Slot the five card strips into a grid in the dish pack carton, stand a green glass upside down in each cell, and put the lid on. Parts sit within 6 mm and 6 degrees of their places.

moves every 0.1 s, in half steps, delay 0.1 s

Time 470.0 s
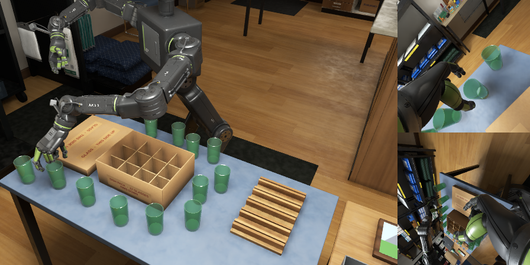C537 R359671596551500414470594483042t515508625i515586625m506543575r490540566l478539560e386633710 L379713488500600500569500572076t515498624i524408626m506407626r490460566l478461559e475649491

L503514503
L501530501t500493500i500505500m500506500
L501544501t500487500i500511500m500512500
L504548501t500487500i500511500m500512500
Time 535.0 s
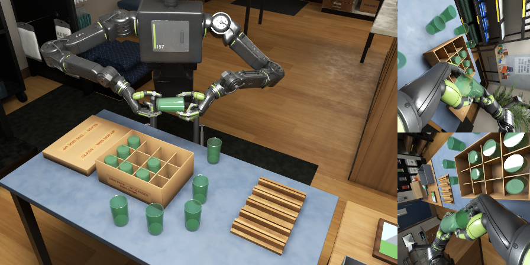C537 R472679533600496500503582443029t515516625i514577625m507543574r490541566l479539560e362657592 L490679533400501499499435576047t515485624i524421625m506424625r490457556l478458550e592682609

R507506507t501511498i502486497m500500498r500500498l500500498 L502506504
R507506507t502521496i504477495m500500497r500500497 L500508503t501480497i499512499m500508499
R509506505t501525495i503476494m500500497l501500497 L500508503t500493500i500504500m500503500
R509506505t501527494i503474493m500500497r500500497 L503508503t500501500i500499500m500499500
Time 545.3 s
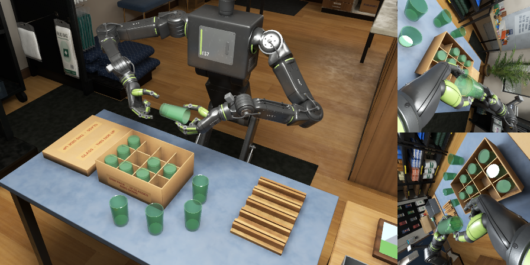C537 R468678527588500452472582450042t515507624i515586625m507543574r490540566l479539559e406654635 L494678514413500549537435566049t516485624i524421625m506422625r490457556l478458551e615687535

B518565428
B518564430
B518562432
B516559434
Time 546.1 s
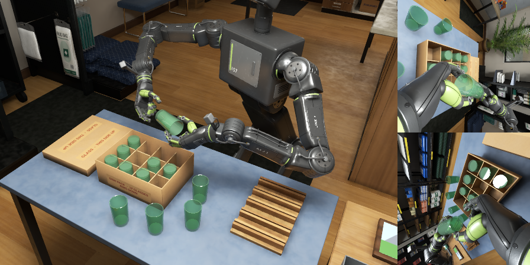C537 R468679521559500419454582466042t515507624i515586625m507543574r490540566l479539559e463653648 L487679497441500581561435545049t516485624i524421625m506422625r490457556l478458551e606687463

Lt502474494 B507534463
B506528471
B505521478
B504514486
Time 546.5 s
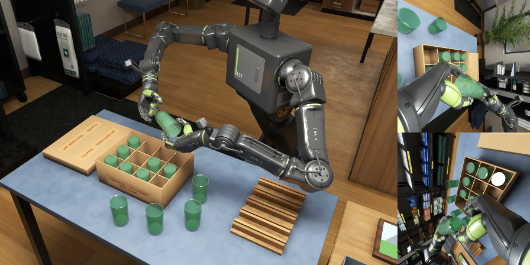C537 R470678520551500414451582471042t515507624i515586625m507543574r490540566l479539559e476653647 L486679495449500586566435539049t515485624i524421625m506422625r490457556l478458551e601686448

B502507493
hold
hold
hold
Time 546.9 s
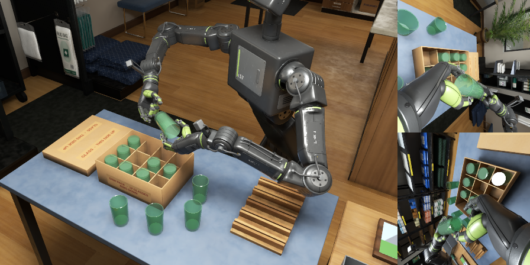C537 R469678520550500414450582471042t515507624i515586625m507543574r490540566l479539559e477653646 L485679494450500587566435538049t515485624i524421625m506422625r490457556l478458551e600686446

hold
hold
R506502497
hold
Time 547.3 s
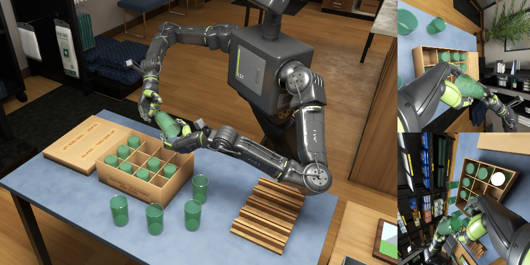C537 R469678520550500414450582471042t515507624i515586625m507543574r490540566l479539559e477653646 L485679494450500587566435538049t515485624i524421625m506422625r490457556l478458551e600686446

hold
R514500494 L504500504
R524500484499500499500
R532502472496500499500
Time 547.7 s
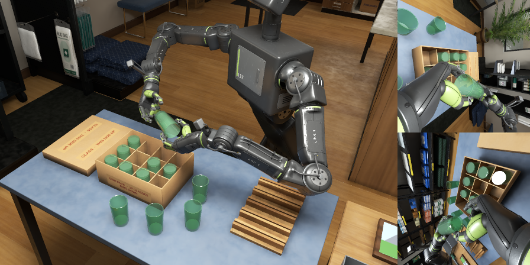C537 R471678518550499414451582471042t515507624i515586625m507543574r490540566l479539559e476653645 L485679495450500587566435538049t515485624i524421625m506422625r490457556l478458551e601686446

R536504465t500506500i500493500
R533502465t500512500i500487500
R525500471t500512500i500488500
R517502483t500510500 L503502503
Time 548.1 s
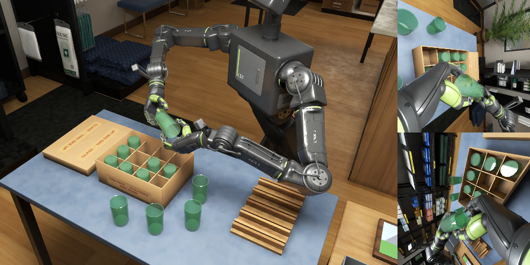C537 R476679512550498414451582470031t515515624i514577625m507543574r490540566l479539559e474654640 L485679494450500587566435538049t515486624i524421625m506422625r490457556l478458551e601686446

R513504493t500501500i501496500 L503506503
R511506497t501510499i502485498m500500498r500500498l500500498 L503506506
R511506497t502520496i503476495m500500497r500500497 L502506507t501480497i499511499m500510498
R510506498t502524495i503473493m500500497l501500497 L502508507t500493500i499504500m500503500
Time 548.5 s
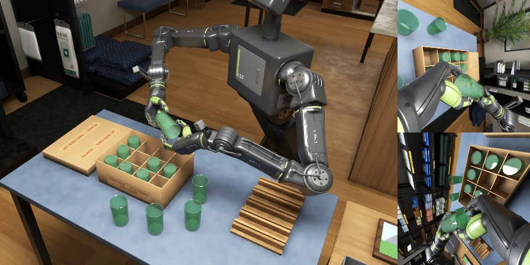C537 R477680510550498413451582470028t515516624i515576625m507543572r490540564l479539558e473655638 L486680494450500587566435538049t515486624i524421625m506422625r490457556l478458551e601687446

R510506498t502526494i504472493m500500497r500500497 L502508507t500501500i500499500m500499500
R510506498m500500497r500500497l501501498 L502508507t500503500i500497500m500497500
R508506497t502526494m500500497l500500498 L502506504t501504500i500494500m500495500
R507506498m500500497r500500497l500500498 L503506503t500514500i500486500m500485500r500502504l500501503
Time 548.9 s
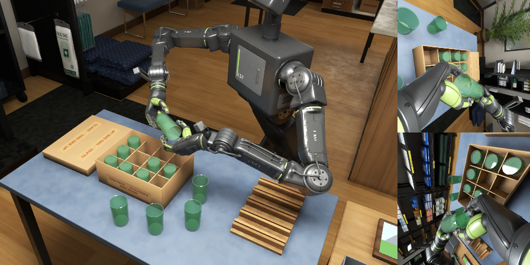C537 R477681510550498414451582470027t515517624i515575626m507543569r490540561l479540556e473655638 L486681494450500587566435538054t515489624i524419626m506420625r490457556l478458551e601687447

R506506503 L503506500t500512500i500490500m500488500r500501504
R500504511t503526494m500500497r500501497l500501498 L510506493t500507500r500502507l501502506
R492504520501500501500 L518506481497500500500m500499500l500501503
R482502522509496511500m500500497r500501498l500501498 L526510472486504498500t500499500r500500504
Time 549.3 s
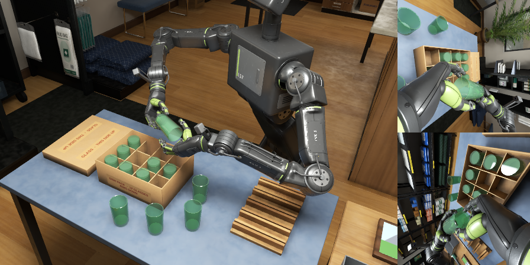C537 R476682512550499414451582470027t514517624i516575626m507543565r490541558l479541553e474655640 L487682492450501587566436539077t515500624i524408626m506407625r490459563l479461556e604686446

R475500518518492522500 L532516467473510494500t500499500r500500502l500500502
R472500504526486533500 L535522469459516491500r500500502
R471500489535480542500t504526494m500501499r500501499l500501499e467472433 L535528475447518492500
R473500482538478544500e464464416 L536530479443520490500r500500502l500500502
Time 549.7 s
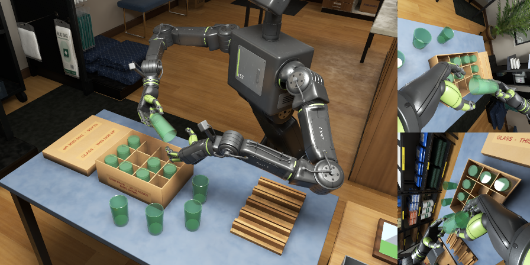C537 R469683514556527422435573479028t514517624i516575626m507544563r490541557l478541552e471650635 L494688486460529587567445549076t515499624i524408626m506408625r490459565l478461558e607678441

R473500482538480547500 L536532482442520489500
R474502484538480547500 L535532484442520489500
R476502485538480547500 L536532485442520489500l501500501
R477504484538478547500 L536532485442520489500
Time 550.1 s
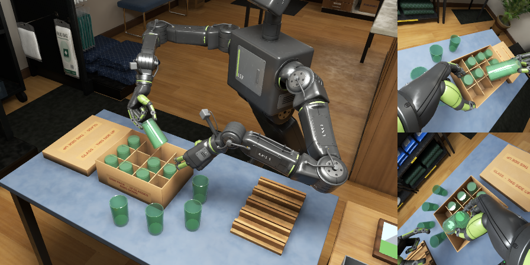C537 R462685511550567444415551485028t515517625i516575626m507544563r490542556l478542551e466641621 L502696481476567570572464559076t515499624i524408626m506408625r490459566l478461559e606672438

R477504484538478547500 L535532486442520489500
R477504484538480547500 L534534488442520489500
R480506484538480547500 L534536491442520489500
R485514486537480546500e505474408 L531538494442520489500
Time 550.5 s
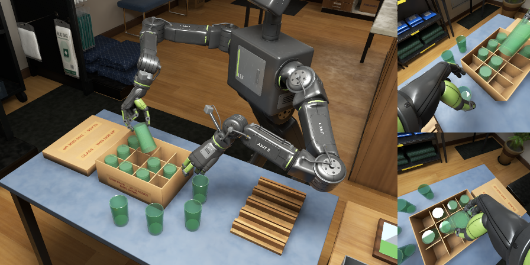C537 R455687508527593475404523481028t515517625i516575626m507544563r490542556l478542551e465632605 L510705476491593536579485559076t515499624i524408626m506408625r490459567l479461560e603671438

R495520490535480544500 L527540495443520490500
R501520496529484536500 L516536501456516491500
R506518500522488526500 L506528506469512492500
R504510501512494514500 L502516504482506496500
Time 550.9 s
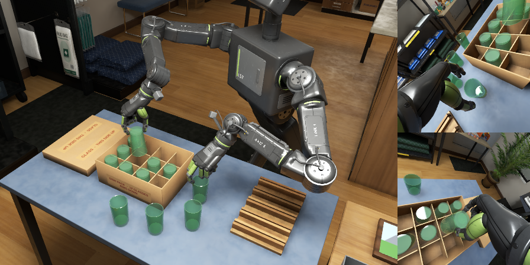C537 R453691507504600497404503473028t516517625i516575626m507544563r490542556l478542551e466628594 L513712474499600505585498553076t515499624i524408626m506408625r490459567l479461560e599673439

L502506504
hold
hold
R504502504
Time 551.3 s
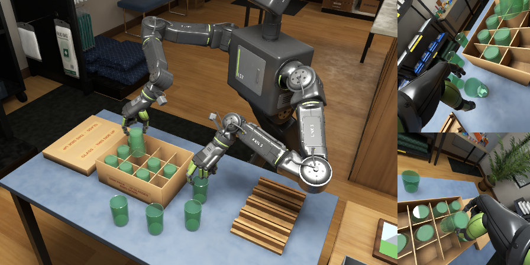C537 R453692507500600500404500471028t516517625i516575626m507544563r490542556l478542551e467628591 L513713474500600500586500551076t515499624i524408626m506408625r490459567l479461560e597675439

hold
L502502504
L500502506
hold
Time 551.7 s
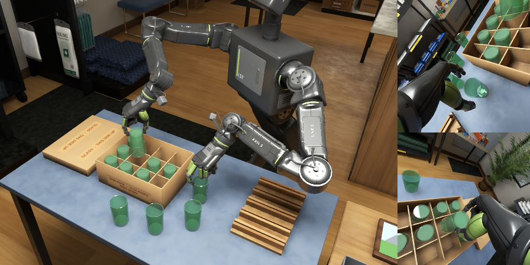C537 R453692507500600500404500471028t516517625i516575626m507544563r490542556l478542551e467628591 L513713474500600500586500551076t515499624i524408626m506408625r490459567l479461560e597675440

hold
hold
R501510501499500501500 L500514503
R501524501 L497528503t500494500i500505500m500506500
R501546501499500501500 L497542503t500488500i500511500m500512500
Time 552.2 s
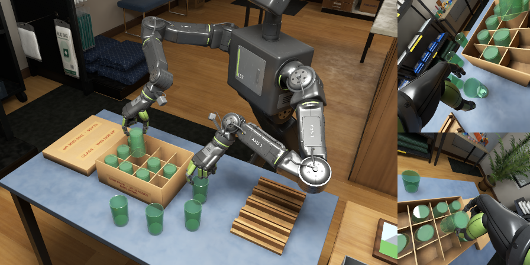C537 R453694506500600500404500471028t516517625i516575626m507544563r490542556l478542551e466629591 L513715474500600500586500551076t515499624i524408626m506408625r490459567l479461560e597676440

R501564501 L497548503t500488500i500511500m500512500
R503574503 L499540504t500489500i500511500m500512500e489512506
R504574504 L502526504t500501500i500507500m500507500
R504568504 L501514501t501493499i499503499m500502499r500500498l500500499
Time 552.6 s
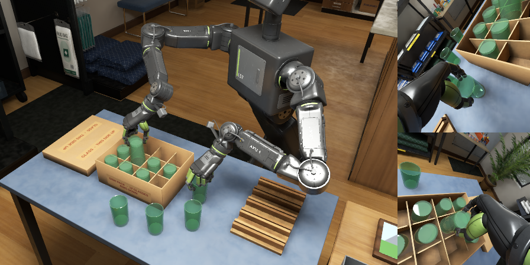C537 R453708506499600499404499471028t516517625i516575626m507544563r490542556l478542551e466638589 L512723474500600500586500551052t515488625i524420626m506422625r490459567l479461560e598678441

R502558504501500501500 Lt501482498i499505499m500503499r500500497l500500497
R503542503 Lt502473496i499508499m500506498
R503526503t502520496i501480495r500501499 L503500503t502476496i499510499m500507498r500500497l501500497
R504514504t501507499i500493499r500501500 L503496503t502474495i499516498m500513497r500500497l501499498
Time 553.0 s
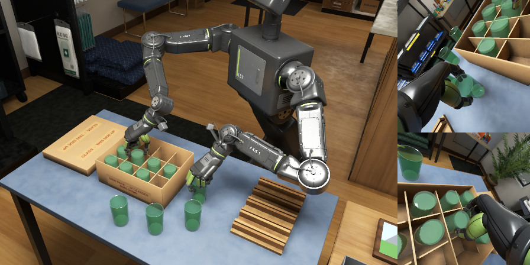C537 R453719506499600500404499471028t516517625i516575626m507544563r490542556l478542551e466643587 L512724474500600500586500551049t515485624i524420625m506423625r490459564l479461557e598679441

R503508503t500499500i501501500r500499500 L502486504i499517498m500514497l501499498
Rt499497500i501503500r500499500 L502452504r500500497l500500498
Rt500496500i501504500 L500418503l500500498
R503500506t500497500 L500398503
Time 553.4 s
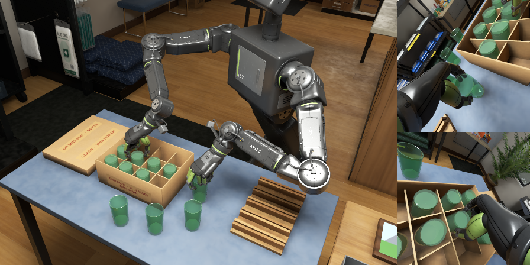C537 R452720506499600500404499471032t516514625i516578626m507544563r490542556l478542551e467644587 L512717474500600500586500551048t515485625i524421626m506424625r490459560l479460555e596675440

R503492506m500500501r500500501 L502394504m500512497r500499497l500500498e456460486
R504470504t499500500m500499505r500499504l500499501 L500410506503500500500e459464488
R504450504499500499500t499495500i499506500m500498507r500499503l501498505 L497432506506496500500e463476495
R506440508493506490500m500499507r500499506l500498504 L488456510521488498500r499499498l500499499
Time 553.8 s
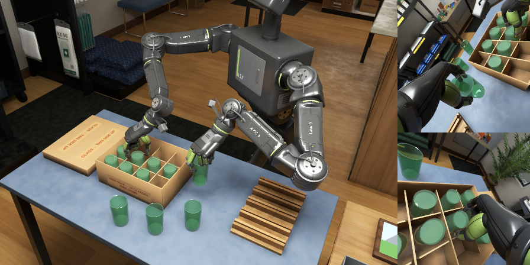C537 R453716506499600499404499471035t516512625i516580626m507544566r491541558l478541552e466640588 L511696474500600501586499552048t515485625i524421626m506424625r491459558l479460552e590668437

R506442517487512479500i499505500m500500506l501499506 L478476515538478498500
R511450527481518465500l500499504 L469484518551470496500
R512454534472524454500m500501503r500500502l501499504 L467482521556468496500
R514458538467528447500r500500502l500500502 L465480522558466497500
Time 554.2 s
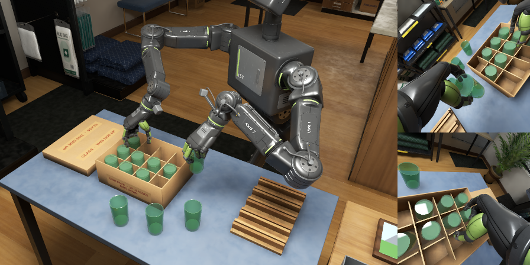C537 R455703509518598487403515481043t515507625i515586626m507543573r491540563l479539558e465637602 L506690478500595532575479563048t515485625i524421626m506424625r490458556l478459551e585669439

R517460541467528447500 L468482522558466497500
R518460539467528447500r499500502 L470484523558466497500
R519462538469528446500 L471486522558466497500
R519464538469528446500 L470486523558466497500
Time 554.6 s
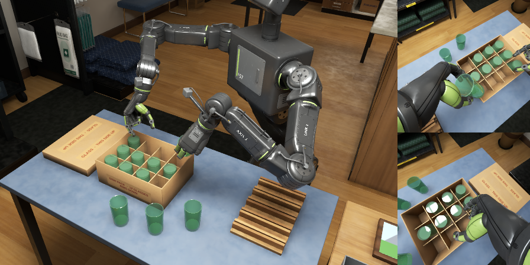C537 R459693516548577457414550493043t515507625i515586626m507544574r490540566l479539560e466641621 L498685484489572569557448563048t515485625i524421626m506424625r490458556l478459551e583675442

R519464538467528447500 L470486523558466497500
R521464536467528447500 L471486525558466497500
R524466533469528448500 L471486528558466497500
R525472523469528448500e516524535 L474490530558466497500e488540530
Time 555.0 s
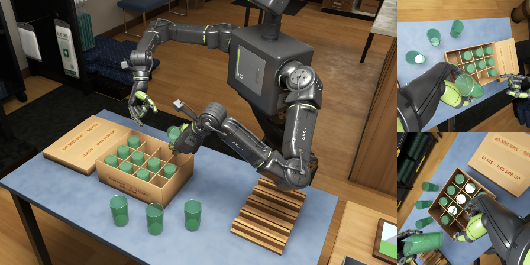C537 R463684523559540430439579493043t515507625i515586626m507544574r490540566l478539560e472646638 L490681490470537588540421546048t515485625i524421626m506424625r490458556l478459551e583683447

R524480512469528448500e513524524 L477496533558466497500e492542531
R524492498476522458500 L484500529547472497500e492538531
R521500487484514471500 L491502521531482499500e489530529
R512502487490508485500 L497502511516492501500
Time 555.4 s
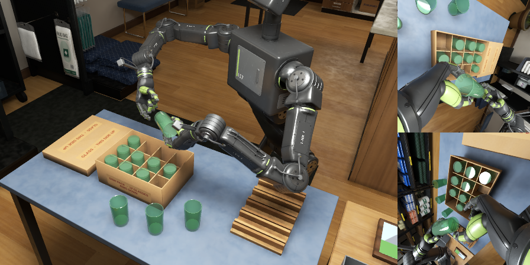C537 R467678524554507416465592485043t515507625i515586626m507544574r490540566l478539560e476648645 L484678496452506588530407523048t515485625i525421626m506424625r490458556l478459551e584690451

hold
R506502500 L506500500500500500500
hold
hold
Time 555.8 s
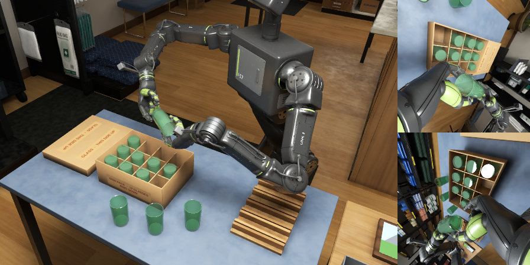C537 R468678522551499414471594482043t515507625i515586626m507544574r490540566l478539560e476650645 L483678497449500586529406517048t515485625i525421626m506424625r490458556l478459551e585692453

hold
R504500501 Lt503474494r500499499l500499499
R506500503 L504498498
hold
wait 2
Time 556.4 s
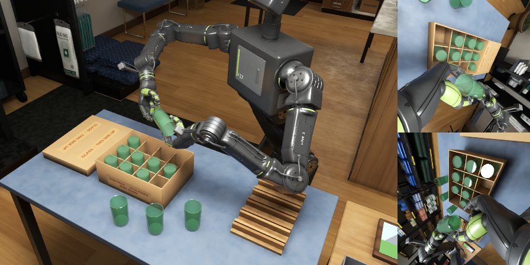C537 R469678523551500414471594482043t515507625i515586626m507544574r490540566l478539560e476649645 L484678497449500586529406517048t516485624i525421626m506424625r490457555l478458551e585692453

R508500491
R515498481
R522496471500502500500
R526498464t500505500i500495500
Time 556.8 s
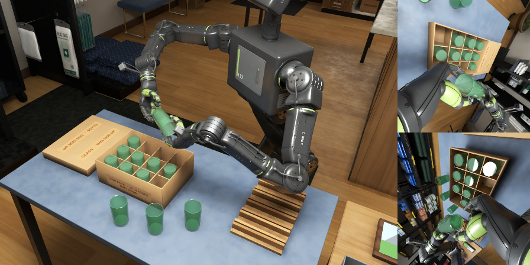C537 R471678519550499414471594482043t515507625i515586626m507544574r490540566l478539560e474649642 L484678497449500586529406517048t516485624i525421626m506424625r490457555l478458551e585692453

R523500464t500511500i500489500 L504502501
R520502473t500511500i500489500
R512504487t500510500i500488500 L503504503
R507504496t500501500i500499500 L503506503
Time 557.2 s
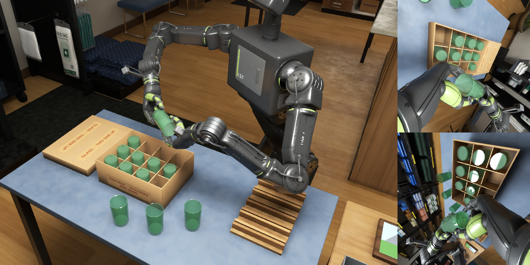C537 R474678513550500413471594483030t515516625i515577626m507544574r490540566l478539560e472649637 L484679497449500586529406517048t516485624i525421626m506424625r490457555l478458551e586692453

R506506500t500507499i501490498m500500499r500500499l500500499 L503506503
R506506500t502517497i503480496m500500497r500500497l501500497 L503506503t501480497i498512498m500509498
R506506500t502524495i504473493 L503506503t500493499i499504499m500503499
R506506500m500500497r500500497 L503506503t500501500i500499500m500499500
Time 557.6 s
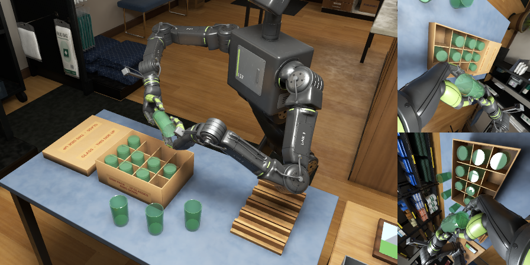C537 R474679513550499413471594482028t516516624i515575625m507544572r490540564l479539558e472650637 L484680497449500586530406517049t516486624i524421625m506423625r490457555l478458551e586693453

R506506500t501526494i503473493m500500497r500500497l501500498 L503506503t500503500i500497500m500497500
R506506500m500500497l501500498 L503508503t501505500i500495500m500495500
R506506500t502527494m500500497r500500497l500500498 L503508503t501515500i500485500m500484500r500502504l500502504
R503504503m500500497r500501497l500500498 L504506498t500512500i500489500r500501504l500501503
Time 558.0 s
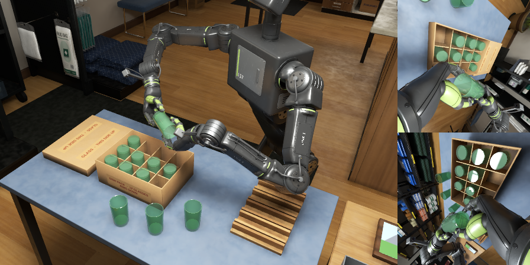C537 R474680513550499414471594482028t514517624i516575625m507544568r490540561l479539555e472651637 L484681497449500586530406517063t516492624i524413626m506416625r490458556l478459551e587693453

R497504511 L510504490t499507500i499494500m500491500r500502507l501502506
R491504521500500503500m500500497r500501497l500501498 L516504477497500500500r500501504
R485502527507494513500 L524510460486504498500m500501500r500500502l500500503
R481502526515486525500 L530516445472510495500i500501500r500500502l500500502
